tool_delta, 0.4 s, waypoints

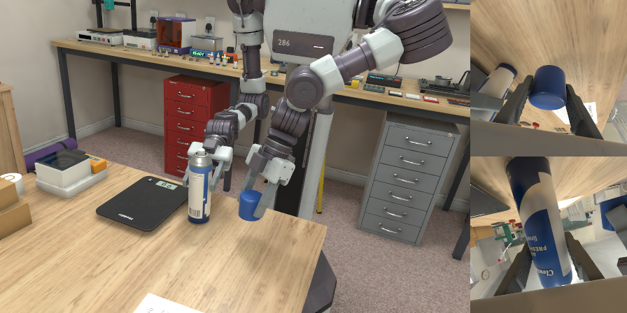R -55 416 713, -18 24 -95, 98 0 -18, 55. L 68 442 670, -31 93 -20, 53 0 -85, 56. Camera 1273, 3 42 91, 100 -8 0

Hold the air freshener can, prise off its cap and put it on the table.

R502500501500500500487 L521500553500499500486
